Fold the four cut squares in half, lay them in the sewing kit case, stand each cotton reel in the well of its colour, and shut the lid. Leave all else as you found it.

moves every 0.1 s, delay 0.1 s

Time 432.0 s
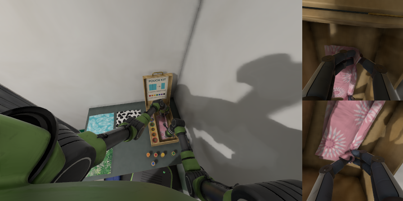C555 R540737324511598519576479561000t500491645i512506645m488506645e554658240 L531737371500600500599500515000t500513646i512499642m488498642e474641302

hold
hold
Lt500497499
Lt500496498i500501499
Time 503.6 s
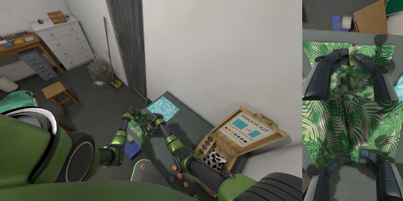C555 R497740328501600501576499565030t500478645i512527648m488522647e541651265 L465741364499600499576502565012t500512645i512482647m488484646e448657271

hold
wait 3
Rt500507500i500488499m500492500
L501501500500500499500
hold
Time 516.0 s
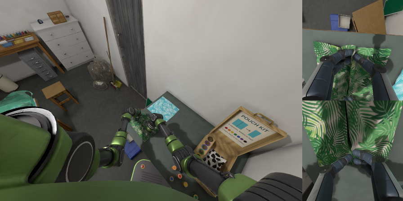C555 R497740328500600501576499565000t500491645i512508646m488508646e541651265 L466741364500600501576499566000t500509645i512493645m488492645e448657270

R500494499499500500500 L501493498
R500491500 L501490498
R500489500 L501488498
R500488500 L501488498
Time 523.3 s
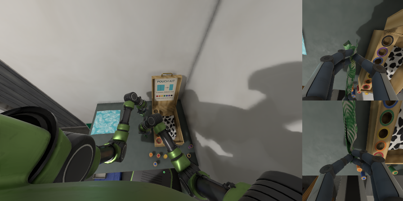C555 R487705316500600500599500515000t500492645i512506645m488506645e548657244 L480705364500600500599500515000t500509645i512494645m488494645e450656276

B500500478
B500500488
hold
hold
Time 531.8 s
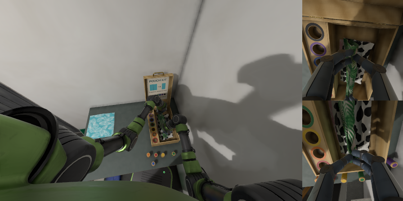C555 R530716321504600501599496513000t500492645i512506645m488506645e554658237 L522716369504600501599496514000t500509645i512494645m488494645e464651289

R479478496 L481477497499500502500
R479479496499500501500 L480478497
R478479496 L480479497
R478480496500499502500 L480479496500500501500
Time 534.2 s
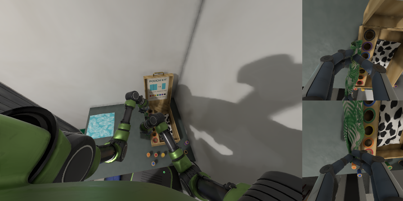C555 R490701316500600500599500514000t500492645i512506645m488506645e549657243 L484701364500600500599500514000t500509645i512494645m488494645e451656276

hold
R501499499
hold
hold
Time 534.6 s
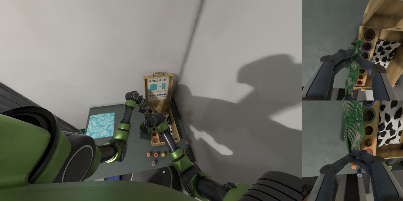C555 R490701316500600500599500514000t500492645i512506645m488506645e549657243 L484701364500600500599500514000t500509645i512494645m488494645e451656276

R502501499 L502501499
R504504499 L505504500
R508508499 L509507500
R513511500 L513509501
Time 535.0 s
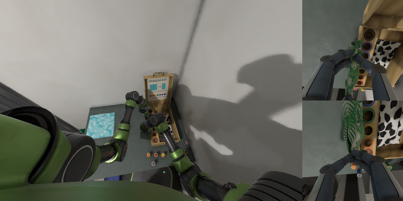C555 R491702316500600500599500514000t500492645i512506645m488506645e549657243 L484702364500600500599500514000t500509645i512494645m488494645e451656276

R517512501 L516510501
R520511501 L519510502
R521509502 L521508502
R522507502 L522506502
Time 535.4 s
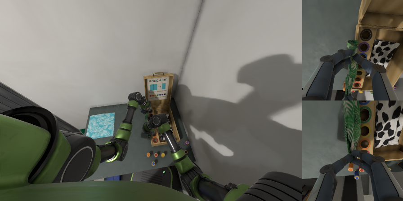C555 R496706316500600500599500514000t500492645i512506645m488506645e551658241 L489705364500600500599500514000t500509645i512494645m488494645e452656278

R522506502 L522505502
R523506502 L523505502
R522506502 L523505502
R522507502 L523506502
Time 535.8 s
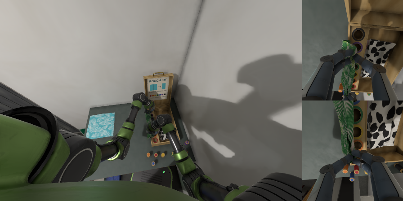C555 R503708318500600500599500514000t500492645i512506645m488506645e552658240 L496707365500600500599500514000t500509645i512494645m488494645e454655280

R522508502 L522507503
R522509502 L522508502
R522509502 L521509502
R521510501 L521510502
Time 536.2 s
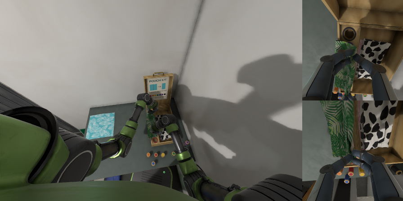C555 R509710318500600500599500514000t500492645i512506645m488506645e553658238 L502709366500600500599500514000t500509645i512494645m488494645e457654282

R520512501500500499500 L519511502
R519513501 L519512502
R518514501 L518513502500500499500
R518515501500500499500 L518513502501500498500
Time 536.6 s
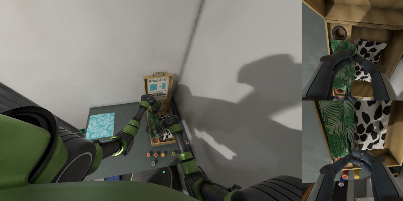C555 R516714319500600500599500514000t500492645i512506645m488506645e554658237 L509713367500600500599500514000t500509645i512494645m488494645e459653285

R517515501500500498500 L517514501
R517516502 L517514501501500498500
R516516502501500498500 L516515502
R516516501501500498500 L516515502500500498500
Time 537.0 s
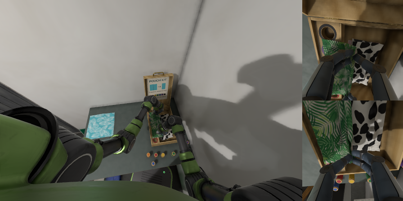C555 R522719320501600500599499514000t500492645i512506645m488506645e554658237 L515718368501600500599499514000t500509645i512494645m488494645e462652287

R516516501501500497500 L516516501500500497500
R516516501 L516516501501500497500
R516516501501500497500 L516516501501500497500
R516516501500500497500 L516516501501500497500
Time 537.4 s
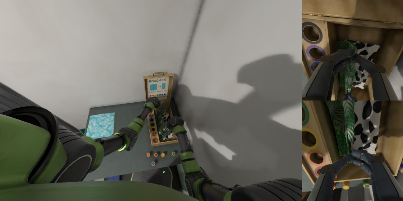C555 R528725321504600501599496514000t500492645i512506645m488506645e554658238 L521724369504600500599496514000t500509645i512494645m488494645e464650290

R515516501501500497500 L516516502501500497500
R515515501501500497500 L516516502501500497500
R516514501501500496500 L516515502501500496500
R516513501500500496500 L516514502501500496500
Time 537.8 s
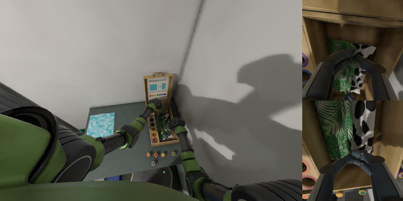C555 R533731322507600501599493513000t500492645i512506645m488506645e554658238 L527730369507600501599493514000t500509645i512494645m488494645e467648294

R516511501500500495500 L516512501501500495500
R515508501501500496500 L515510501
R512504501501500497500 L511507501500500497500
R509502501 L508503501500500498500
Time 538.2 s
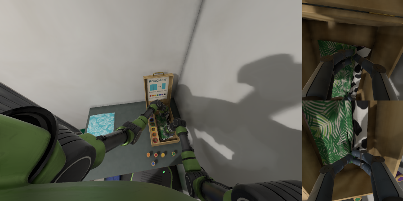C555 R538735322511599501598489513000t500492645i512506645m488506645e554658239 L532734370511599502598488514000t500509645i512494645m488493645e470645298

R505501500500500499500
hold
L500499499
R500499499
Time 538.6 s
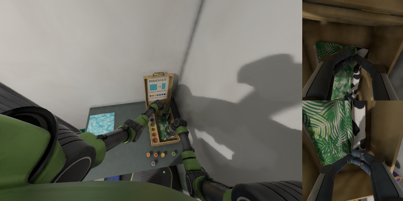C555 R541736323513599502598487513000t500492645i512506645m488506645e555658240 L535735371513599502598486514000t500509645i512494645m488493645e472644300

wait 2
Rt500489500i500512501m500512501 Lt500512501i500487502m500487502
Rt500485500i500515502m500516502 Lt500514501i500484502m500485502
Rt500487500i500514501m500513501 Li500487502
Rt500496500i500505500m500505500 Lt500503500i500496500m500496500
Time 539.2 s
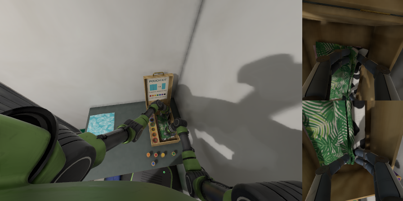C555 R541735323513599502598487513013t500484645i512514646m488514646e555658240 L535735371514599502598486514015t500517646i512485647m488485646e472644300

Rt500501500i500499500m500499500 Li500501500
Ri500498500m500499500 Li500502499
Lt500495498i500504498m500503499
Lt500492497i500506498m500506498
Lm500505499
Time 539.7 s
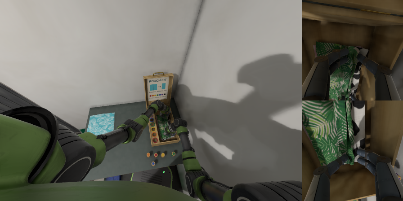C555 R541735323513599502598487513021t500481645i512518647m488519646e555658240 L535735371514599502598486514018t500518645i512483646m488482646e472644300

Lt500497499
Li500501500
Lt500502501m500500501
R500499499500500498500 L500499499500500499500i500499501m500499501
R502498500501500497500 L501498499501500497500t500502502
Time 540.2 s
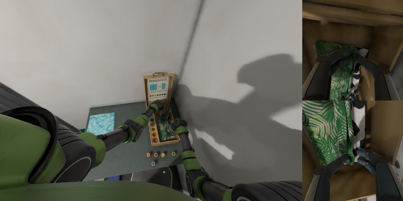C555 R541735323513599502598487513021t500481645i512518647m488519646e555658240 L535735371514599502598486514011t500514644i512487645m488486646e472644300

R503497500501500494500 L502496499501500494500t500502501i500499501m500499500
R505495500501500491500 L503494499501500491500
R506493500502500489500 L504493500501500489500
R507492500502500488500 L505493500502500489500
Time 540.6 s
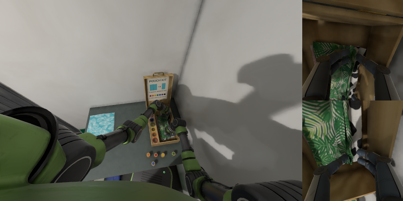C555 R543734323520598503597479513021t500481645i512518647m488519646e554658239 L536734371520598503597479513014t500516645i512485646m488485646e471644299

R507492500502500489500 L506492499502500489500
R507491500502500490500 L506490500502500489500
R506489500501500492500 L506488500501500491500t500503501i500497501m500497501
R506487500 L506486500
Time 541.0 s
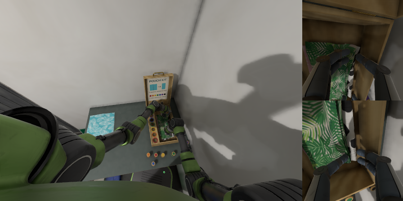C555 R546732323532595505594467513021t500481645i512518647m488518646e554658238 L538732371532594504594467513015t500516645i512485646m488484646e469646297

R505484500 L505484499i500497500
R505483500 L504484499m500499500
R504483499i500503501 L502483499500500501500
R501483499500500502500 L501483499500500502500
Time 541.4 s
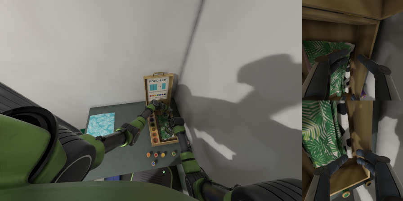C555 R547727324535593505593464513020t500481645i512517646m488518646e554658238 L540727371535593505592464513020t500519646i512482647m488482647e468647296

R498483499500500504500i500501500 L499483499500500504500
R496483499499500506500 L497483499499500506500
R496485499499500507500 L496485499499500507500
R496488499499500507500 L496487499499500507500
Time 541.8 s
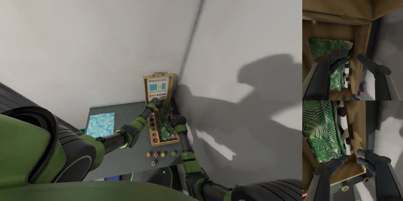C555 R547721324531595505594469513021t500481645i512518647m488518646e554658237 L539722371531595504594469513020t500519646i512482646m488482647e467648294

R497492499 L497491499
L498494499500500503500
R499498499
hold
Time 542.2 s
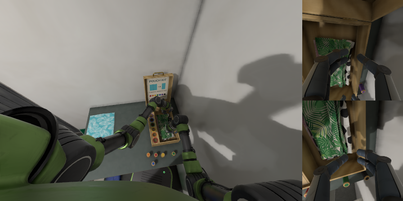C555 R546719323526596504596474513021t500481645i512518647m488518646e554658237 L538719371526597504596474513020t500519646i512482646m488482647e467648293

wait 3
R499499499
hold
hold
R495497499500500501500t500491500i500509500m500509500 L496497498500500501500t500508500i500492500m500492500
R491493499499500503500t500483500i500517500m500517500 L490493497500500502500t500517500i500483500m500483500
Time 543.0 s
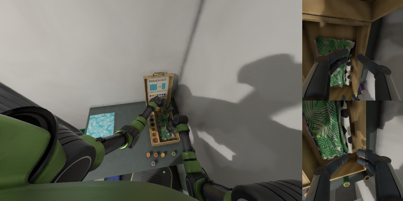C555 R545719323526597504596474513021t500481645i512518647m488518646e554658237 L538719371525597504596474513020t500519646i512482646m488482647e467648293

R482487498499500505500t500479500i500521500m500521500 L480487495499500505500t500521500i500479500m500479500
R473481497499500507500 L469481493499500507500i500484500
R462477495499500509500 L458477492499500509500
R454476494499500510500 L450476491499500510500
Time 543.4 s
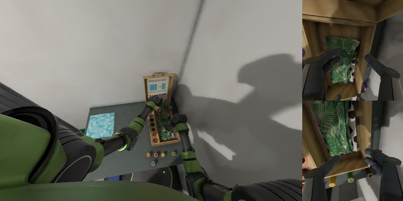C555 R540716323521598503597478513059t500461645i512537647m488537647e554658237 L533716370521598503597479513059t500539646i512463647m488463647e465650290

R449479493498499510500 L444480490498499510500m500498500
R446484493498499509500 L441484490498499509500
R444488493498498508500 L439488491498498508500
R443490493499498507500 L439489491499498507500
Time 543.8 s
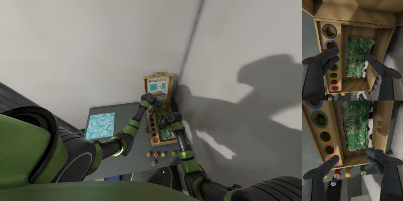C555 R522708321510600501598490514065t500458645i512541647m488540646e554658239 L513708367510599502598490514065t500541646i512460647m488459647e459653284

R443491493499497507500 L439491490499497507500
R443493492499496506500 L440493490499496506500
R447495492499495505500 L444495491499495505500
R453496493500495504500 L450497492499495504500
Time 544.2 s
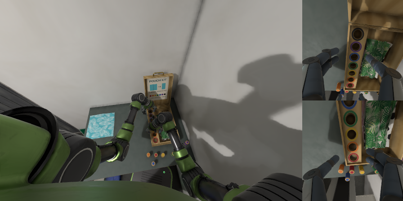C555 R505706319504600500598496517065t500458645i512541647m488540646e551658242 L495706365503600501598496517065t500541646i512460647m488459647e453656278

R464497495 L462498493
R475498496500498502500 L474498495
R486499498 L486499497500499501500
L494499498
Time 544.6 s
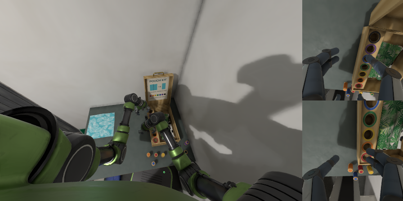C555 R492705318501600500598499522065t500458645i512541647m488540646e549657245 L481705363501600500598499522065t500541646i512460647m488459647e451657274

R499500498
hold
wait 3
R501499499
R502499499
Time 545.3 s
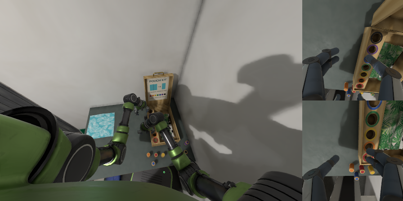C555 R490705318500600500598500522065t500458645i512541647m488540646e548657245 L479705362500600500597500522065t500541646i512460647m488459647e450657273

hold
hold
hold
hold
R500500499 B501500505
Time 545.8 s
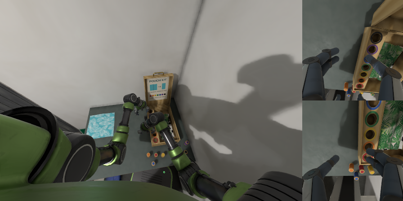C555 R491705318500600500598500522065t500458645i512541647m488540646e548657245 L479705362500600500597500522065t500541646i512460647m488459647e450657273

B501501514
R500500499 B502501524
B503501534
B505501543
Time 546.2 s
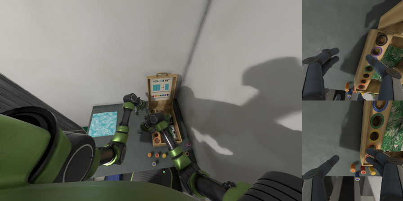C555 R490705318500600500598500522065t500458645i512541647m488540646e548657245 L479705363500600500597500522065t500541646i512460647m488459647e450657273

B506502551
B506503559
B506503566
B507503571
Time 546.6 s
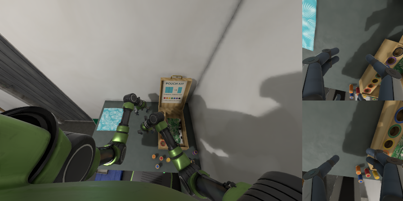C555 R490705318500600500598500522065t500458645i512541647m488540646e548657243 L479705362500600500597500522065t500541646i512460647m488459647e451657274

B508503575
B508503579
B508503581
B508503582
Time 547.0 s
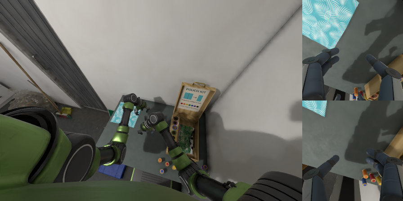C555 R491705318500600500598500522065t500458645i512541647m488540646e549657243 L479705362500600500597500522065t500541646i512460647m488459647e452657274

B508503581
B508503579
B508504575
B508503571
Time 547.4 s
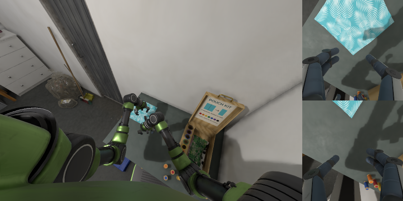C555 R491705318500600500598500522065t500458645i512541647m488540646e549657243 L479705362500600500597500522065t500541646i512460647m488459647e451657274

B507503566
B506502560
B505502552
B504502543
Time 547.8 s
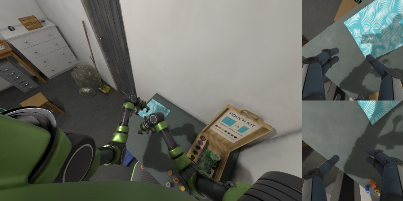C555 R491705317500600500598500522065t500458645i512541647m488540646e549657244 L479705362500600500597500522065t500541646i512460647m488459647e451657273

B503502534
B502501524
B502500514
hold
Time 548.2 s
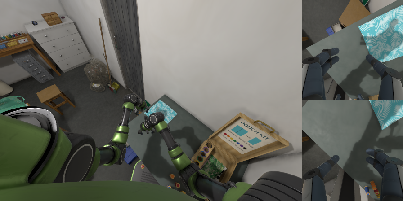C555 R491705317500600500598500522065t500458645i512541647m488540646e548657245 L479705362500600500597500522065t500541646i512460647m488459647e450657273

hold
hold
hold
hold
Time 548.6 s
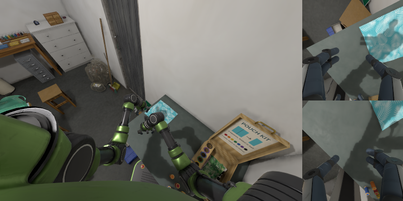C555 R490705318500600500598500522065t500458645i512541647m488540646e548657245 L479705362500600500597500522065t500541646i512460647m488459647e450657273

hold
R500503499e500503501 L500503499e500503501
R501510499e500510501 L501509499e500510501
R501519499e500518501 L501519499e500518501
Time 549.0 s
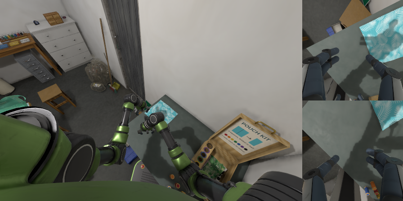C555 R491705318500600500598500522065t500458645i512541647m488540646e548657245 L479705362500600500597500522065t500541646i512460647m488459647e450656273

R501527499e500524500 L501527499e500524501
R500531499e500527500 L500531499e500527501
R500530499e500528500 L500530499e500528501
R500528499e500528501 L500528499e500528501
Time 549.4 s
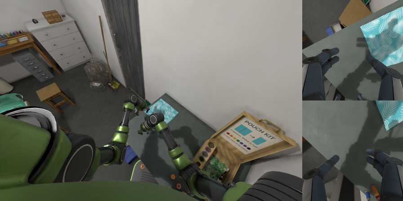C555 R491706318500600500598500522065t500458645i512541647m488540646e548657245 L479706362500600500597500522065t500541646i512460647m488459647e450657273

R500524499e500528501 L500523499e500528501
R500516499e499523501 L500516499e500523501
hold
hold
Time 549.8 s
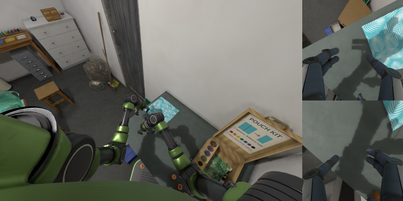C555 R491705318500600500598500522065t500458645i512541647m488540646e548656245 L479705362500600500597500522065t500541646i512460647m488459647e450656273

hold
hold
R505500503500499500500 L503500502500499500500
R511500508500498500500 L506500506500498500500
R521501517500496500500 L511500512500496500500
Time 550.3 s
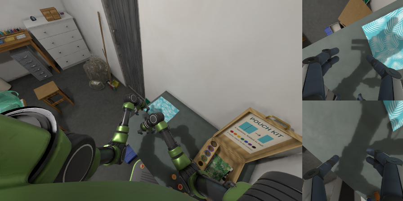C555 R491705318500600500597500522065t500458645i512541647m488540646e548657246 L479705363500600500597500523065t500541646i512460647m488459647e450657273

R529502524500494500500 L516501518500494500500
R536502530500492500500 L520502522500492500500
R539503533500490500500 L522503525500491500500
R541504534500489500500 L522504525500490500500
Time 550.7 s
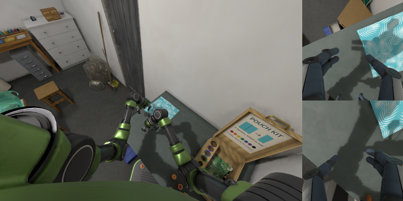C555 R499705325500600500596500528065t500458645i512541647m488540646e548656250 L484705368500600500596500528065t500541646i512460647m488459647e452655278

R541506534500489500500 L523505526501489500500
R541507534500489500500 L523506526501488500500
R541507534501488499500 L524507526501488500500
R541508534501488499500 L524508526500488500500
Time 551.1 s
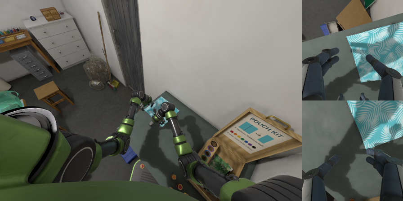C555 R512707336499600500592501540065t500458645i512541647m488540646e549654259 L491707377500600500592500540065t500541646i512460647m488459647e455653286

R541509534500487499500 L524508526500488500500
R540510534500487500500 L524509527501487500500
R540510534500486500500 L524510526501486500500
R539512533501486499500 L524512526501486500500
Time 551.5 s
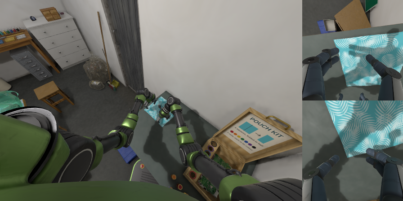C555 R526711348500600500585500553065t500458645i512541647m488540646e551649271 L499710386500600499585501552065t500541646i512460647m488459647e459649294

R537514531501486499500 L524514524500486500500
R531517525501489499500 L520517520501489500500
R523519518500492499500 L515519514501492500500
R513517509 L509517508
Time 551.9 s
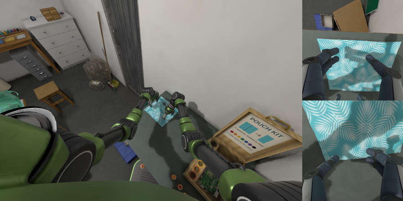C555 R538716359500600500576500565065t500458645i512541647m488540646e554641285 L507715394499600499576501565065t500541646i512460647m488459647e465644303

R507513504 L504514503
R503510500 L501510501
R501507500501500500500 L500508499
R500506499 L500506499
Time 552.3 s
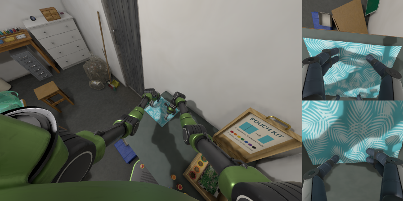C555 R542721361501600500573500568065t500458645i512541647m488540646e555637291 L509721396499600500573501568065t500541646i512460647m488459647e467641306

R500505499 L500505499
R500504498 L500504499
R499503499 L500503499
R499502498
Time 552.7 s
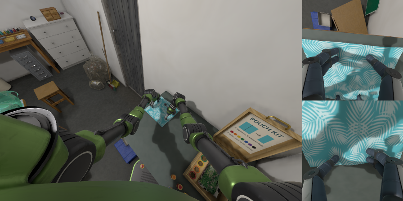C555 R542723362500600500573499568065t500458645i512541646m488540646e555636292 L509723397499600500573500568065t500541646i512460647m488459647e467640307

Lt500501500
hold
R500502499
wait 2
Rt500499501m500500501
